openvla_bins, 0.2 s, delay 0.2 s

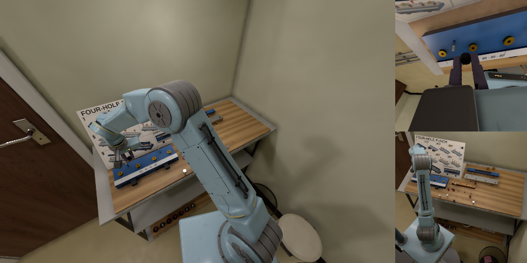R -317 119 630, 0 71 70, 86 -36 37, 17. Head -12 45. Camera 641, 0 -71 -71

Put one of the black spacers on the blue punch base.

126 130 128 128 128 128 0 128 128
